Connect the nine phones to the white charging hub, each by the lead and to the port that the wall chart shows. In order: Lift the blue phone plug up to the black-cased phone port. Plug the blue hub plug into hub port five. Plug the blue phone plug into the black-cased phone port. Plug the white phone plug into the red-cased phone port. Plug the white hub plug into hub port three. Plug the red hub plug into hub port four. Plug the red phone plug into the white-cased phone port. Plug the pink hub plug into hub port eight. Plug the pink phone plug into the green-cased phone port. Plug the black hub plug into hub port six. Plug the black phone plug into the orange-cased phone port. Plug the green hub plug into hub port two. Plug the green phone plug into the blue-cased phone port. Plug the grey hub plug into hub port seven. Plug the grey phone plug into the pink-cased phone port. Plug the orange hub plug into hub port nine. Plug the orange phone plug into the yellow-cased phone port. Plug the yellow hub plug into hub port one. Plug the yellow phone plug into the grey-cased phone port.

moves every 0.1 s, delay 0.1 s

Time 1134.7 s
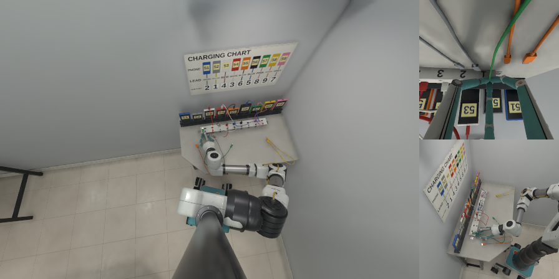C569 R491762362477556580409459503001t500495701i506505700m494504701e595725286

R499491496496500498500
R500487495490500497500
R499482494483500495500
R499481493478500493500
R498482492477500493500
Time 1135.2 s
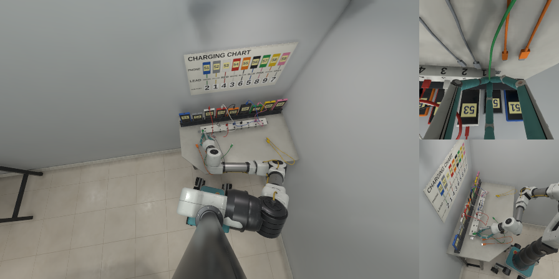C569 R492758359480567572408463509000t500495701i506505700m495504701e595723290

R498485493480500494500
R499490495487500496500e493488518
R500494497
hold
hold
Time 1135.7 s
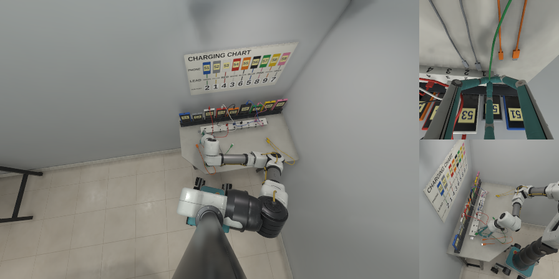C569 R492755356484582555405472515000t500495701i506505700m495504701e590717299

hold
hold
R498498501493501498500t500516494i482488492m518489491
R498497502485502496500m518488491
R497494503476503494500
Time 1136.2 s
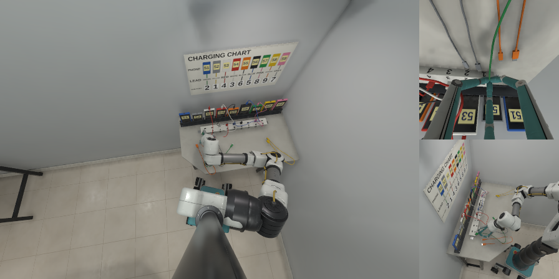C569 R492755356486584552405473517000t500495701i506505700m495504701e589717300

R497494503470503493500e473480530
R497493503468503492500e473468536
R497494504468504492500e476459538
R496496506475503493500t500517493m518488491e481460533
R496497509483502496500e486469524
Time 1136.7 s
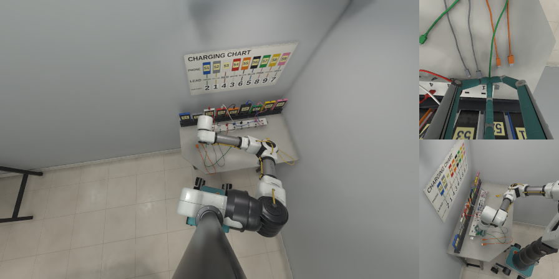C569 R493754355497599512405494529000t500495701i506505700m496504701e578707313

R497497510493501498500e495479514
R498496511502500501500e504484508
R498496509509500502500e513486503
R499497507515500503500e518492498
R499498504518500504500e519499494
